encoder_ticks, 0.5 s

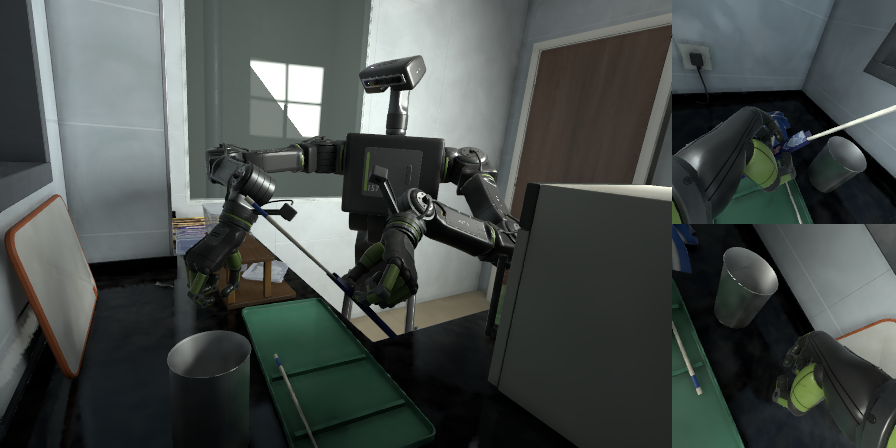R joints 82 44 -86 87 53 -77 68, 594 -272 928, -9 -2 -100, 93 -36 -7, 7, tips 17 31 106, 18 63 108, 7 43 74, -10 40 66, -21 39 60. L joints 58 13 -56 85 12 -63 108, 663 -29 1006, 44 -65 -62, -85 -52 -6, 9, tips 17 -30 107, 18 -62 108, 6 -45 63, -10 -43 56, -22 -42 51. Torso joints 422. Base. Camera 1099 21 1214, -96 -17 -23, -19 98 7
2976,2553,1069,3043,2646,1176,2817,7,17,31,106,18,63,108,7,43,74,-10,40,66,-21,39,60,2712,2200,1409,3016,2184,1336,3281,9,17,-30,107,18,-62,108,6,-45,63,-10,-43,56,-22,-42,51,422,0,0,2048

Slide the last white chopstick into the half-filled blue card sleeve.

2893,2279,1014,2914,2407,992,3243,7,17,31,106,18,63,108,7,43,74,-10,40,66,-21,39,60,2684,2152,1539,2966,2020,1374,3527,0,17,-36,104,19,-56,105,6,-45,63,-11,-43,56,-22,-42,51,423,0,0,2048
